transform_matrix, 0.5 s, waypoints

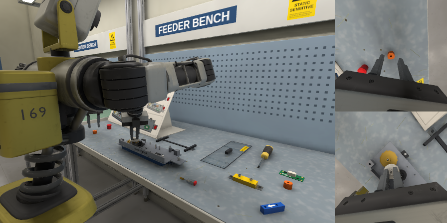R 372 71 63, 19 24 -95, 78 -62 0, 12. L 411 429 50, 0 0 -100, -78 62 0, 38. Base. Camera -221 -506 343, 82 54 -20, 55 -83 0
right matrix: 0.592 0.783 0.191 0.372 0.744 -0.622 0.242 0.071 0.308 -0.001 -0.951 0.063; gripper: 0.012
left matrix: -0.620 -0.785 0.001 0.411 -0.785 0.620 -0.002 0.429 0.001 -0.002 -1.000 0.050; gripper: 0.038
base: 0.000 0.000 0.000

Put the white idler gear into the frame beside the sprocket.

right matrix: 0.592 0.783 0.192 0.372 0.744 -0.622 0.242 0.071 0.309 -0.001 -0.951 0.051; gripper: 0.000
